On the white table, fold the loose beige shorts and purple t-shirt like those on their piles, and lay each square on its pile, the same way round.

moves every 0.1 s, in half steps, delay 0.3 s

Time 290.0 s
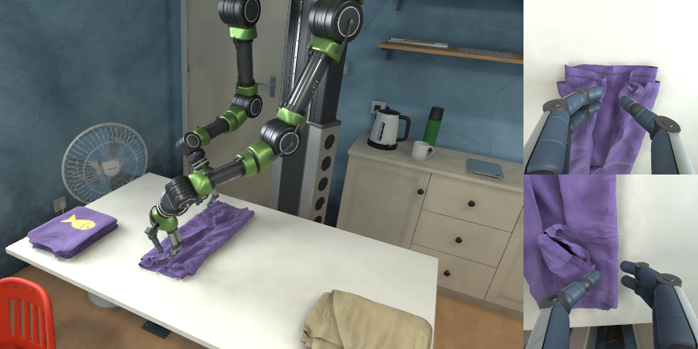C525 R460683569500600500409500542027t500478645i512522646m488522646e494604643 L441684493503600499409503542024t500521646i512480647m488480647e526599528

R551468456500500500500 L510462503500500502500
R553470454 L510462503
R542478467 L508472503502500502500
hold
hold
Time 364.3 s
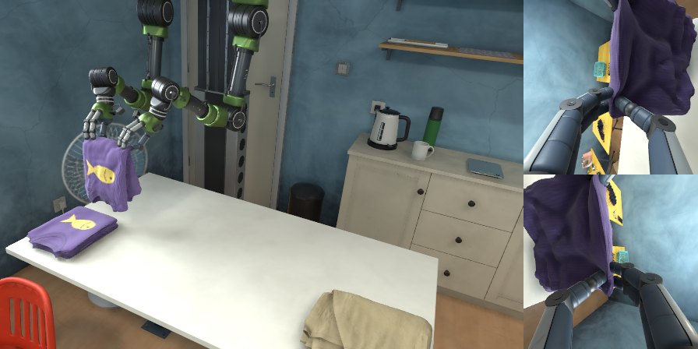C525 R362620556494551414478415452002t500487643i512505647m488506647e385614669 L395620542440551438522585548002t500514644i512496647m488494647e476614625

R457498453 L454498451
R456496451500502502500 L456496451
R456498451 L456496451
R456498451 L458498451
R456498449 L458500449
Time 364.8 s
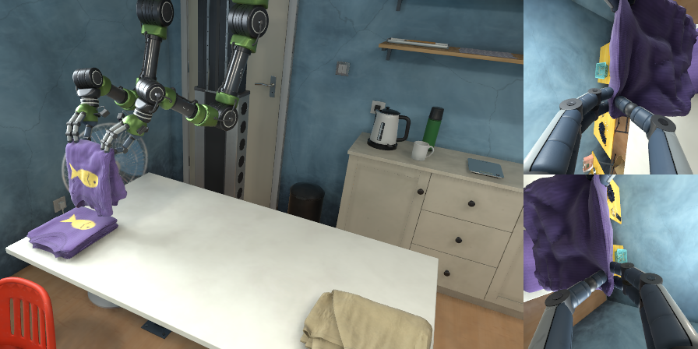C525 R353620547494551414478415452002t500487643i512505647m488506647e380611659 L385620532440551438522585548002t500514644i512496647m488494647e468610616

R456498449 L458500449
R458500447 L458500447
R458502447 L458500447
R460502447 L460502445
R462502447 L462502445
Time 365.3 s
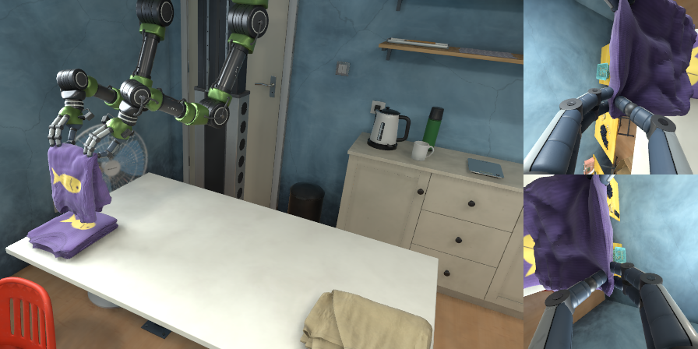C525 R343620536493551414478415452002t500487643i512505647m488506647e375606649 L376620521440551438522585548002t500514644i512496647m488494647e460604607

R464502446 L464504446
R466504446 L466504446
R468506446 L468506446
R470510448 L470508446
R474514452 L474512450
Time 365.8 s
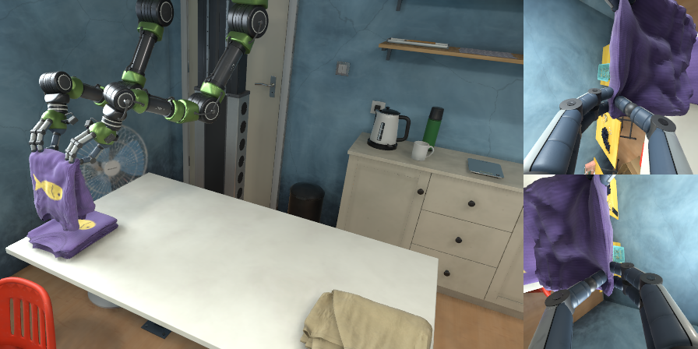C525 R335621524493551414478415452002t500487643i512505647m488506647e369600639 L367621510440551438522585548002t500514644i512496647m488494647e453596598

R479516455 L479516455
R483518463 L483518463
R488516471 L488518471
R490512479 L492514478
R495510484 L495510484
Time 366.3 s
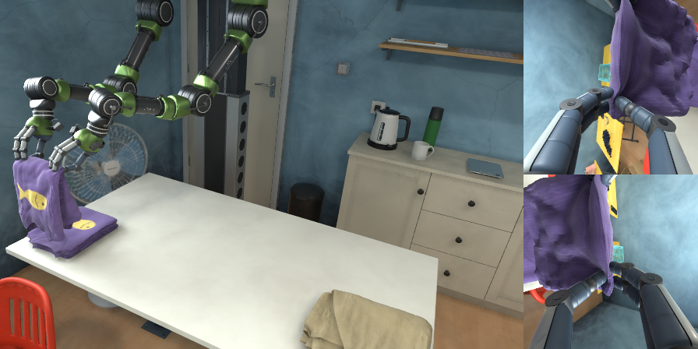C525 R329624514493551414478415452002t500487643i512505647m488506647e365593631 L361624499440551438522585548002t500514644i512496647m488494647e447588590

R497504490
hold
L502498500
hold
hold
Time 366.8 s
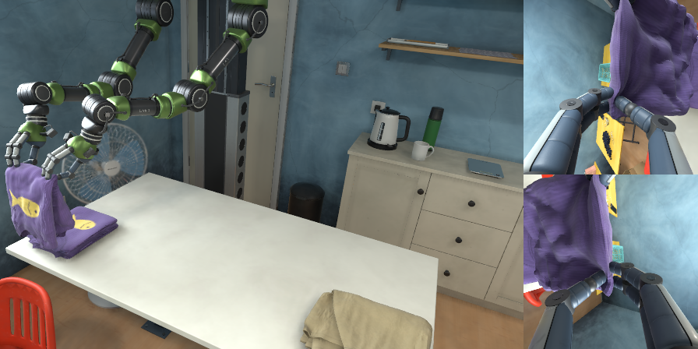C525 R327627510493551414478415452002t500487643i512505647m488506647e364590628 L359627495440551438522585548002t500514644i512496647m488494647e445584587

hold
hold
hold
R502496504
hold
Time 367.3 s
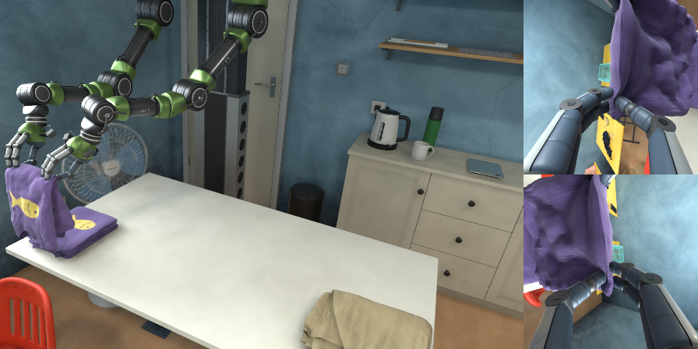C525 R327627509492551414478415452002t500487643i512505647m488506647e364590628 L359627495440551438522585548002t500514644i512496647m488494647e445584587

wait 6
R502500502 L502500502
R502504502 L502504502
R502508502 L502508502
R502514502498498500500 L502514504
R502518504 L504518504
R500522504 L504522506498500502500
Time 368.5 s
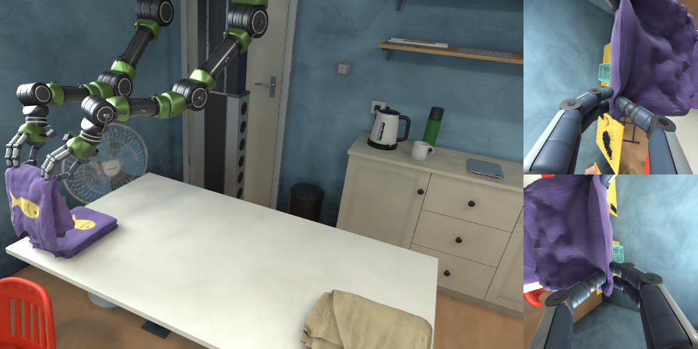C525 R327627509492551414478415452002t500487643i512505647m488506647e364590628 L359628494440551438522585548002t500514644i512496647m488494647e445584587

R502524506498500500500 L504524506
R502528506 L505528508
R503530508498500500500 L505528508
R503528508 L505528510
R505526512 L505526512
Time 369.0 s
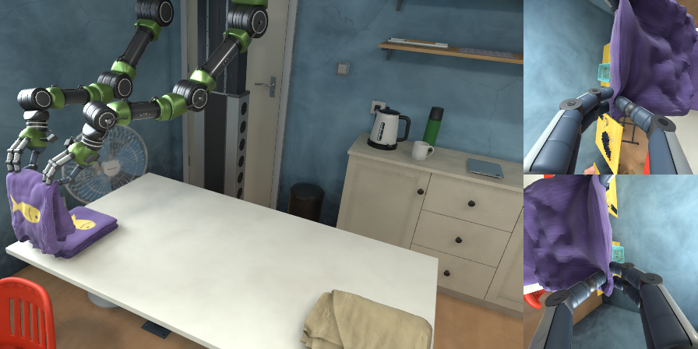C525 R327632510493550414478415452002t500487643i512505647m488506647e364590629 L359633495440550438521585548002t500514644i512496647m488494647e446585588

R509524517498500502500 L507524518
R512524523 L512524523
R514522527 L514522527
R514520529 L516520527
R514518529 L516518529
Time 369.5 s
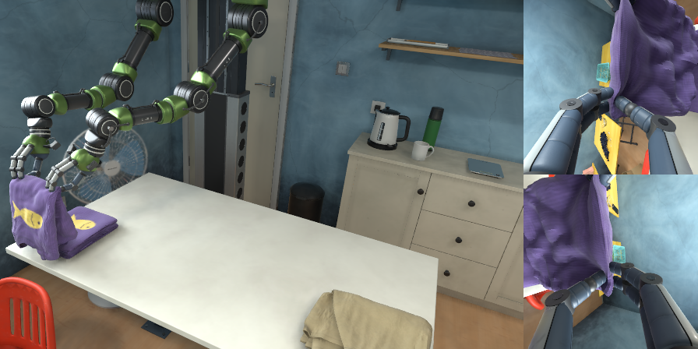C525 R328638512493549413479414453002t500487643i512505647m488506647e365593631 L360638497440550438521585548002t500514644i512496647m488494647e447587590

R514516529 L514516529
R514514529 L514514529
R514512529 L514512529
R514512529 L516512531
R514512531 L516510531
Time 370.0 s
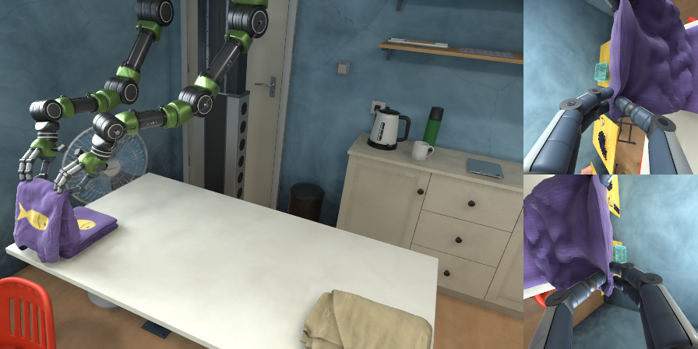C525 R330642517493549413479414453002t500487643i512505647m488506647e367598636 L363642503440550438521585547002t500514644i512496647m488494647e450592594

R514512531 L516512531
R514514531 L514512529
R514512531 L514514531
R514514529 L514514529
R514514529 L514514529
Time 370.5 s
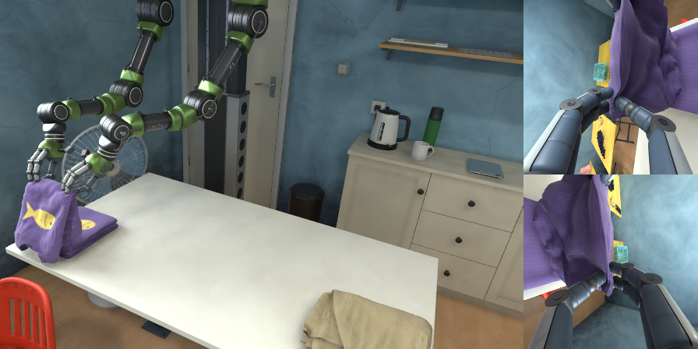C525 R333645522493549413479414453002t500487643i512505647m488506647e369601641 L365645508440550438521585548002t500514644i512496647m488494647e453597598

R514514527 L512514527
R512512525 L512512523
R512512521 L509510519
R509508517 L509510517
R507508514 L507506514
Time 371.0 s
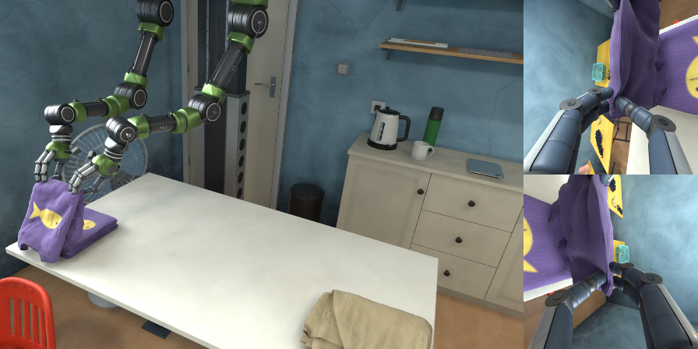C525 R335648528493549413479414453002t500487643i512505647m488506647e372605647 L368648514440550438521585547002t500514644i512496647m488494647e457601604

R505504510 L507506512
R502502506
R502500504
hold
hold
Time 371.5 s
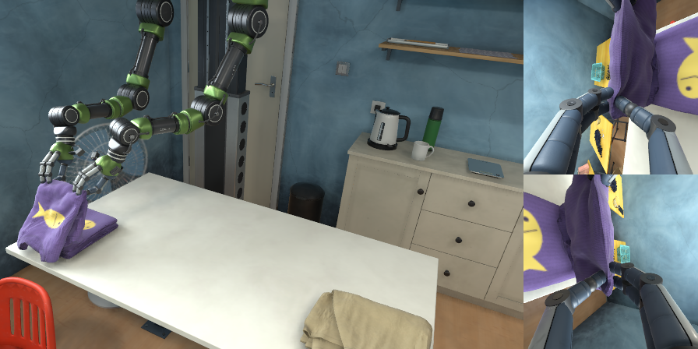C525 R336650531493549413479414453002t500487643i512505647m488506647e373607650 L369650516440550438521585547002t500514644i512496647m488494647e458603606

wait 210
R502498504 L502498504
R505500508 L505500508
R507502514 L507502512498502502500
R509504517 L509506515
R512508521498500500500 L511508519
R512510523 L512510525498500500500
R514512527 L514512529
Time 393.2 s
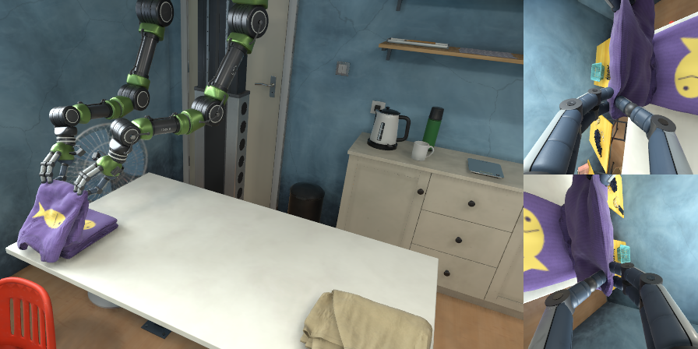C525 R337651532493549413479414453002t500487643i512505647m488506647e374607651 L369651517439549438521586547002t500514644i512496647m488494647e459604607

R514516531 L514514531496500500500
R514518533498500500500 L516518533
R514518533 L514520533496500502500
R514520531 L514520531
R514522531498500502500 L514522531
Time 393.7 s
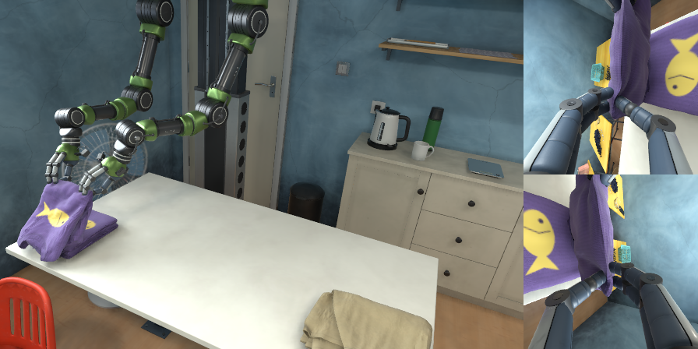C525 R339653537493549413479414454002t500487643i512505647m488506647e377610657 L372653522439548437521586546002t500514644i512496647m488494647e463607612

R514522529496500502500 L516524529498500502500
R514524529 L514524529496500502500
R514524529 L514526529
R514526529496500500500 L514526529496500500500
R514526529 L514526527
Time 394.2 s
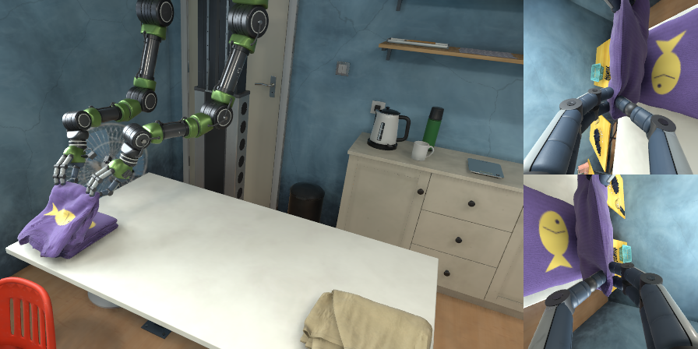C525 R342657542493548412479413455002t500487643i512505647m488506647e379612662 L374657527438547437520587545002t500514644i512496647m488494647e466609616

R514528527496500502500 L514528527496500500500
R514528527496500502500 L512528525496500502500
R512528525496500502500 L514530527496500502500
R512530525496500502500 L512528525496500502500
R512530525496500502500 L512530525496500502500
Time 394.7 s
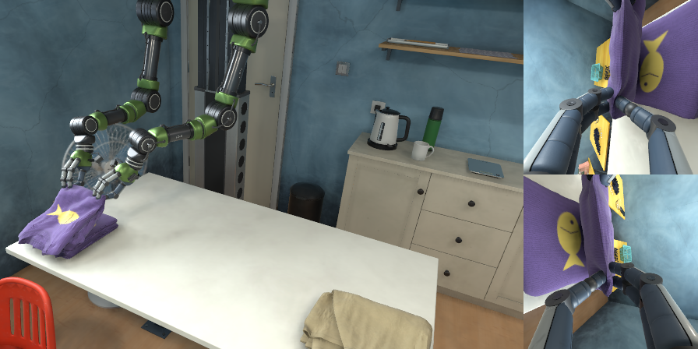C525 R344663548492546411480412457002t500487643i512505647m488506647e382614668 L376663533438545436520588543002t500514644i512496647m488494647e470611621

R512532525494500502500 L512532525496500502500
R512532523 L512530523494500502500
R512530523494500502500 L512530523
R512532523 L512532523494500502500
R510532523496500502500 L512532521
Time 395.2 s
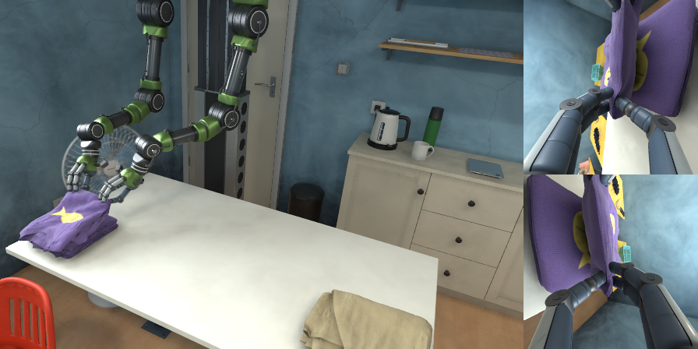C525 R347670553492543410481411459002t500487643i512505647m488506647e384615673 L379670538438542434518590540002t500514644i512496647m488494647e473613625

R510532521494500502500 L512532521494500502500
R510530521 L509530519
R509528519496500502500 L509528519496500502500
R507522516496500502500 L507522516
R507518514 L507518514496500502500
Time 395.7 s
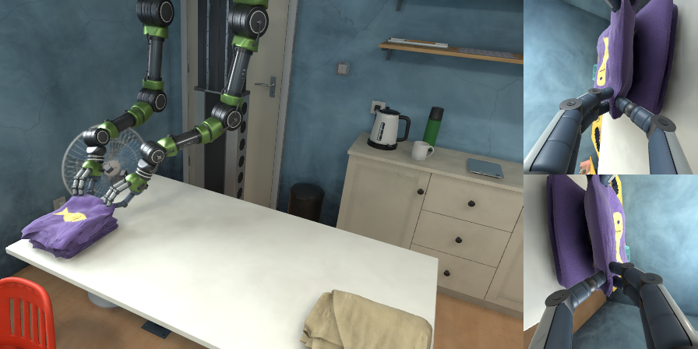C525 R348676557491540409483409462002t500487643i512505647m488506647e386615677 L381676542437539433517591537002t500514644i512496647m488494647e476614628

R505514510 L505514510
R505510508498500500500 L505510508
hold
L502502504
hold
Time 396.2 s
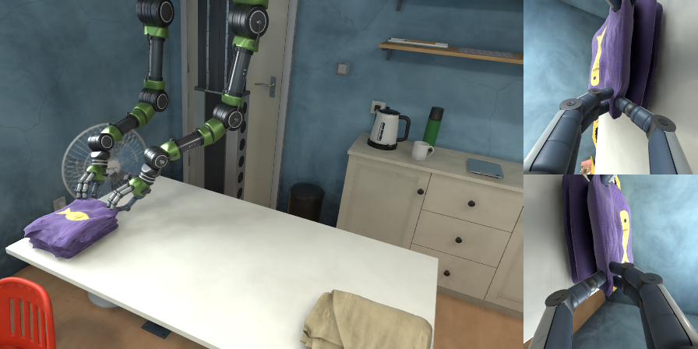C525 R350681559491538408483408464002t500487643i512505647m488506647e387616679 L382681545437537432516592535002t500513644i512496647m488494647e477614629

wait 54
Rt500521490i500481489m500481489 Lt500478489i500518489m500518490
R500500502t500508496i500496495m500495495 L502500502t500491496i500503496m500504496
Rt500492501i500515499m500514499 Lt500508501i500485499m500486499
R500502502t500484502i500519499m500519499 L502502502t500515502i500478500m500480500
Rt500482503i500522500m500521500 L502502502502500500500t500518502i500477500m500479500
R502502502502500500500t500489502i500514501m500513501 L500502502t500511501i500486500m500487500
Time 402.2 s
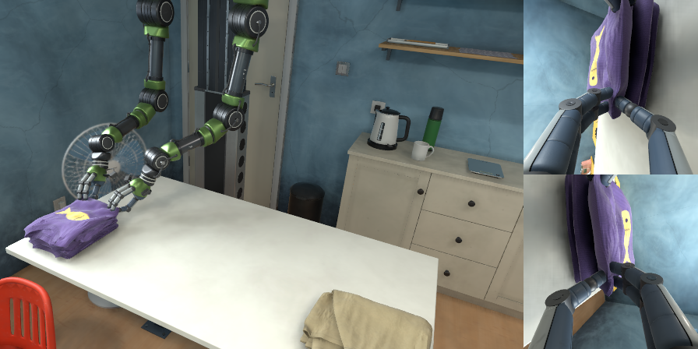C525 R350682560491537408483408464003t500487643i512507647m488508647e387616679 L382681545437537432516592535004t500513644i512494647m488492647e477614629

Rt500497500i500506500m500506500 L500502502502500498500t500504500i500495500m500495500
R502502502i500501500m500501500 L500502502502500498500
R502500504502500500500t500501500 L502500504t500499500m500501500
R502500506 L502500506504500500500
R505498510504502500500 L505498510504500498500
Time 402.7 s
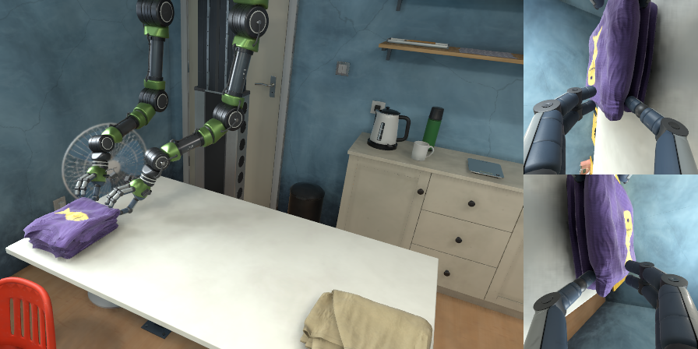C525 R350682560491538408483408464041t500471645i512528646m488528647e387616679 L382682545437538432516592536041t500530645i512472646m488471646e476614629

R507498516 L507498514506500498500
R509496519506500498500 L509496519
R510494523506500498500 L512496523506500498500
R512492525508500495500 L514494527508500497500
R514492531510500495500 L514492529510500495500
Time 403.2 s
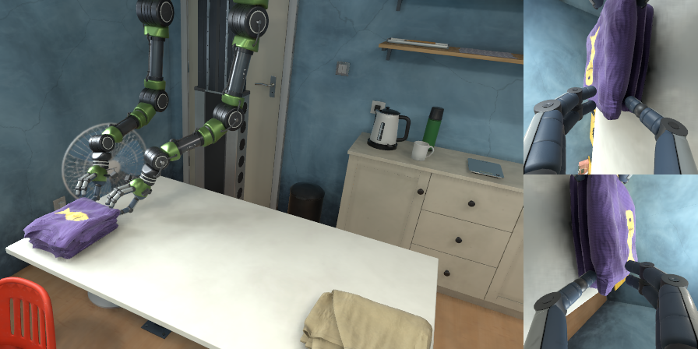C525 R350682561490540409483409462040t500471646i512528646m488528647e387616679 L382682546437540433518591538040t500529645i512472647m488472647e477614629

R516490533512500495500 L514488533512500495500
R517486535514500495500 L515486535514500495500
R514482533514500495500 L516482533514500495500
R514478531512500495500 L516478531512500495500
R514472527512500495500 L516472527512500495500
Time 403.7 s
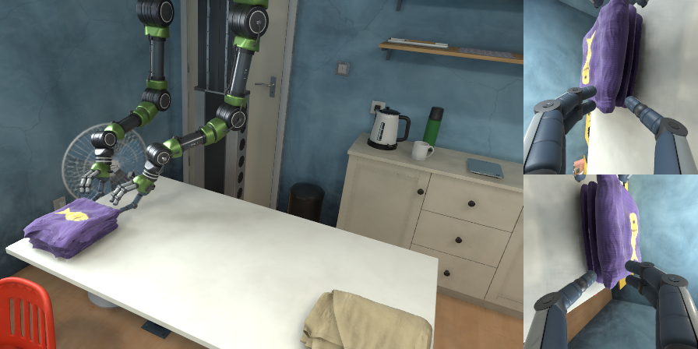C525 R353681567491546412480412456040t500471646i512528646m488528647e390616684 L385681552439546436520587544040t500529645i512472647m488472646e481615633

R512464525510500495500 L514464525510500495500
R512456525510500495500 L514454523510500495500
R510448521510500495500 L514450521510500495500
R509442517510500495500 L513444515510500495500
R507440512510500495500 L511440509510500495500
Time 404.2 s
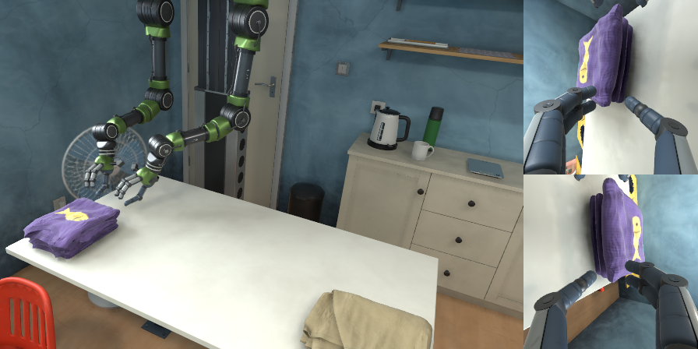C525 R355677572493553416477417449040t500471646i512528646m488528647e391616687 L388677557440553440523583551040t500529645i512472647m488472646e483616635

R505438508 L508438503
R502436504504500498500 L508436501
R502432504504500498500 L508432499504500500500
R502430504 L508430499
R502430502 L506430500504500500500
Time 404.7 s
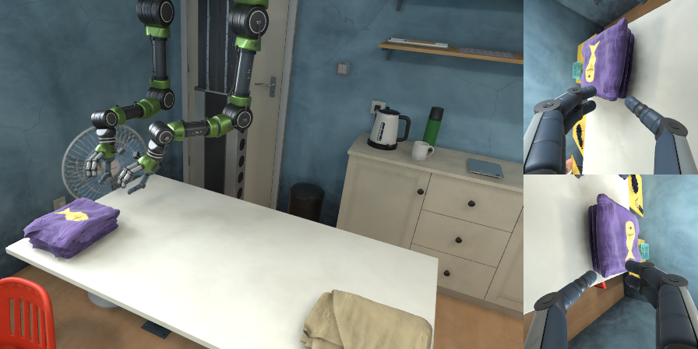C525 R357666576495559419475421444040t500471646i512528646m488528647e392616689 L390666560442559444526579556040t500529645i512472647m488472646e485616636

R502434502502500500500 L506434500
R502442500 L506442500502500498500
R502450500502498500500 L504450500
R500460500 L504460500
R500470502 L502470502
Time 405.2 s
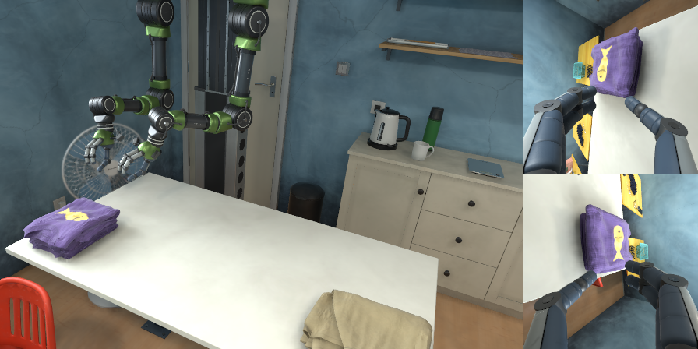C525 R357652576495561421474423442040t500471646i512528646m488528647e391616688 L392652560442561445526577558040t500529645i512472647m488472646e484616635

R500482502 L502482502
R502490502 L502490502
hold
hold
hold
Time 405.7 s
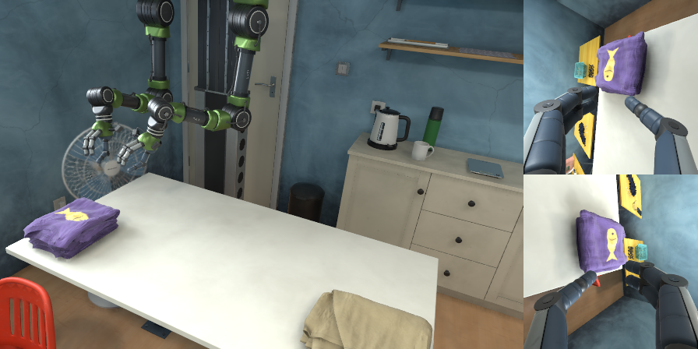C525 R357645576496561421474423442040t500471646i512528646m488528647e390616686 L392645560443561445527577558040t500529645i512472647m488472646e484616635

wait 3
R500500502
hold
hold
R502498502t500491500i500508500m500508500 L502498504t500509500i500492500m500492500
R502496504t500483500i500517500m500517500 L504496504t500517500i500483500m500483500
R504494506t500476500i500524500m500524500 L506496506t500524500i500476500m500476500
R505492508t500474500i500527500m500527500 L508494505t500526500i500473500m500473500
R507492510498502500500t500476500i500523500m500523500 L511492507t500524500i500477500m500477500
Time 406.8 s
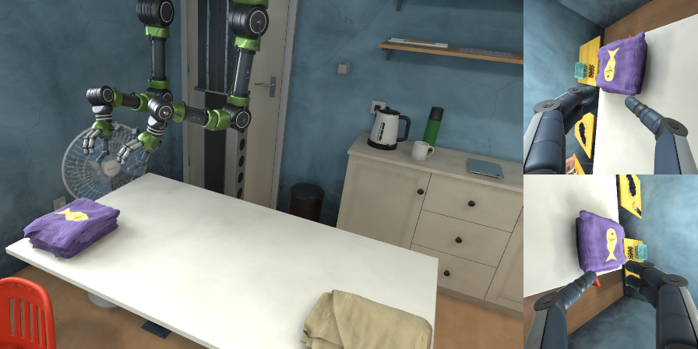C525 R357645576496561421474423442048t500467646i512532646m488532647e390616686 L392645560443561445527577558048t500533646i512468647m488469647e484616635

R507490512t500477499i500521500m500522500 L513490509498500500500t500523500i500478500m500478500
R507490514 L515488511
R509486515498500502500i500509499m500508499 L517488513496500500500i500492499m500491499
R509486517498500502500 L519486513t500502499
R509486517 L519488513496498502500
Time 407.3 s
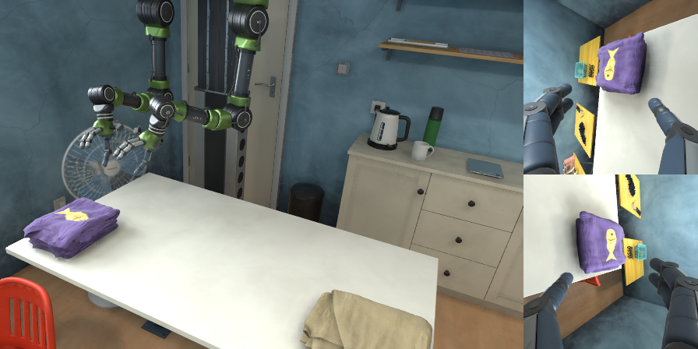C525 R358644577495561421474423442123t500429646i512569647m488569647e391616688 L394644561443561445527577558123t500571646i512431647m488431647e485616636

R509486517498502502500m500501500 L519486513i500499500
R509488515 L517486513
R509486515496502502500 L517486513496498500500
R509486515 L519488513
R509486517 L519486513
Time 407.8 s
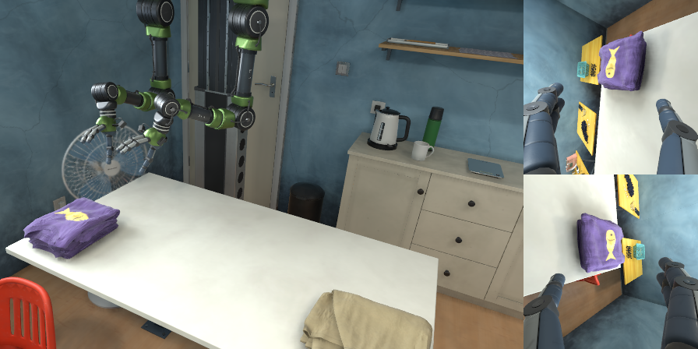C525 R359641581494560420474422443126t500425645i512574646m488574646e393616691 L397641563443559443526578557126t500575645i512426647m488426647e489616639

R509486517498500502500 L519486513498500500500
R509486517498500502500 L519486513496500500500
R509486515496500502500 L519486513
R509488517 L517486513
R507486518 L517486513498498502500
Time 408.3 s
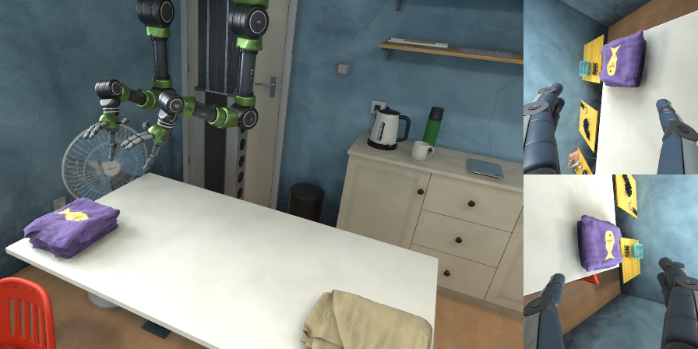C525 R361639583493559419475421445126t500425645i512574646m488574647e394616695 L401638565443559442525579555126t500575645i512426647m488426646e492616642

R507486518498502502500 L519488513496498502500
R507486516498502502500 L519486513
R509488515 L517488511
R509488513 L515488511498500500500
R507490512498500500500 L513490509
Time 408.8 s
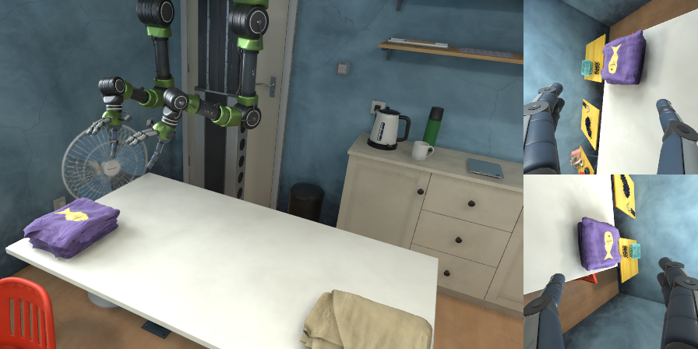C525 R362636586492557418475420446126t500425645i512574646m488574647e396615698 L404636567443557441524581554126t500575645i512426647m488426646e494616644

R505492510 L511492507498498500500
R505494510 L508492505
L506496506
R504496506498500502500
L504498504
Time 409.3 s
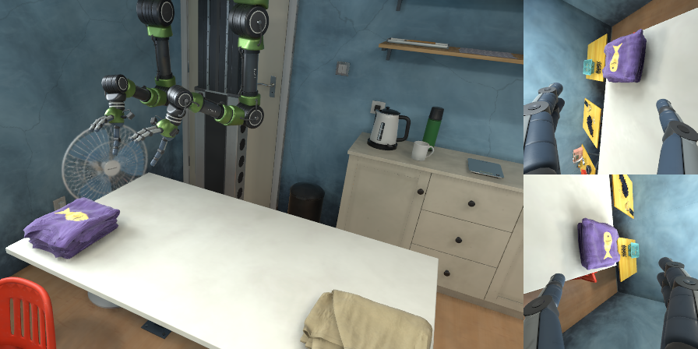C525 R363634588491556418476419447126t500425645i512574646m488574647e397615700 L406634569443556440524581553126t500575645i512426647m488426646e497616646

hold
hold
hold
hold
hold
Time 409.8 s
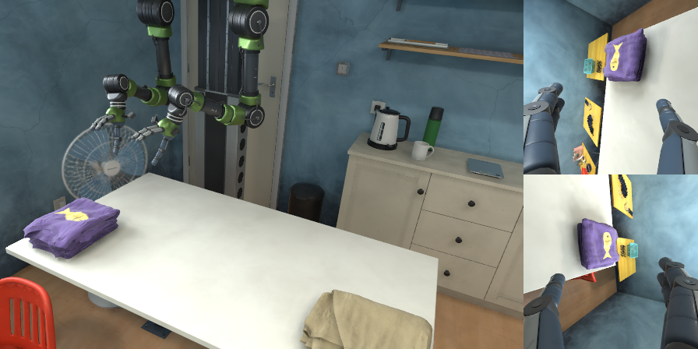C525 R364634589491555417476418448126t500425645i512574646m488574647e397615702 L407634570444556439524582553126t500575645i512426647m488426646e498616646

hold
hold
hold
hold
hold
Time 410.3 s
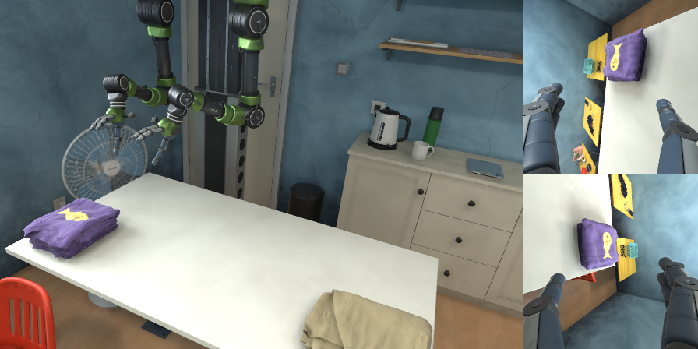C525 R364634589491555417476418448126t500425645i512574646m488574647e397615702 L407634570444556439524582553126t500575645i512426647m488426646e498616646

hold
hold
hold
hold
hold
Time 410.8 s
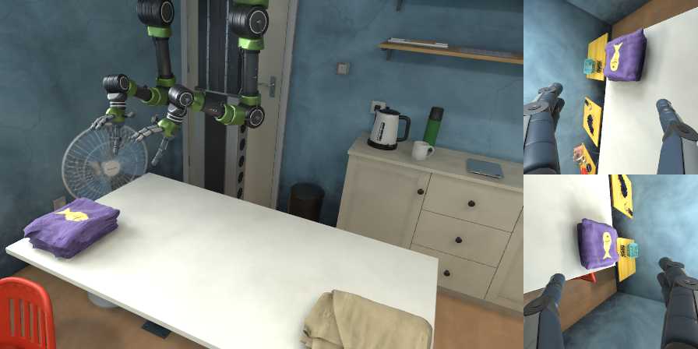C525 R364634589491555417476418448126t500425645i512574646m488574647e397615702 L407634570444556439524582553126t500575645i512426647m488426646e498616646

done
